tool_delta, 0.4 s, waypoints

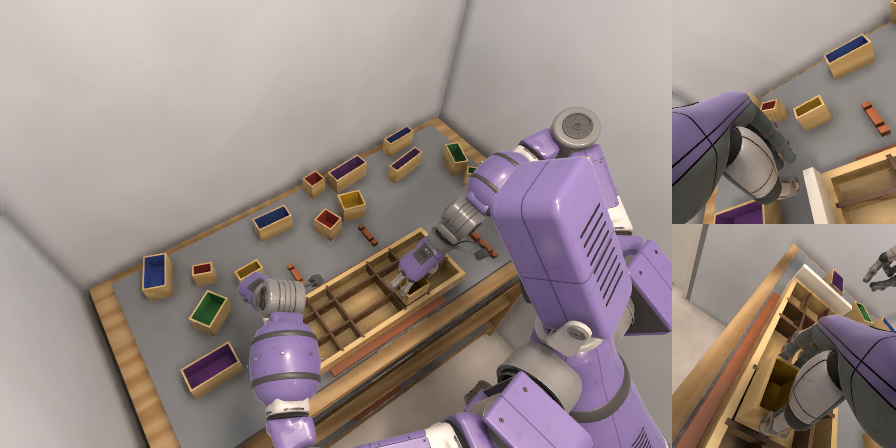R 193 980 525, 1 100 9, -85 5 -52, 63, tips 15 10 126, 26 87 126, 2 89 125, -10 40 67. L -154 919 441, 1 100 0, 69 -1 -72, 14, tips 14 -28 124, 21 -56 125, 4 -57 126, -10 -40 66. Base. Camera 1104, 0 81 58, 100 0 0

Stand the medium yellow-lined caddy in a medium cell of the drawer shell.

R503502509500500500485t500516499i500493500m500492499r500500500 L500500500500500500501t500500501i500500500m500500499r500501500 B500499501
